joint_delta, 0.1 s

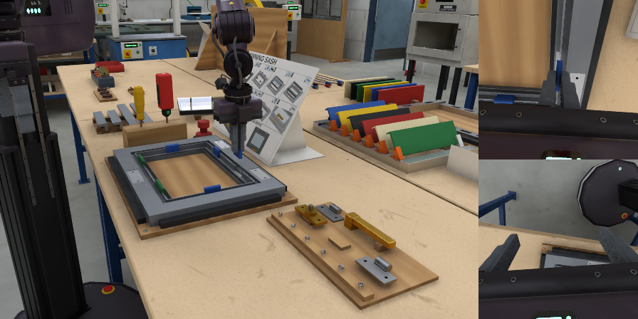R joints 133 58 -129 129 -76 16 81, 377 -245 267, 0 0 -100, -96 26 0, 110. L joints 97 38 -124 92 -61 5 112, 498 219 98, -1 1 -100, 52 86 0, 6. Torso joints 851. Base. Camera 1044 -577 452, -52 77 -37, 83 56 0

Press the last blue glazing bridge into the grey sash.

R500501500501500500500500 L468490500482522483505494 B500500500
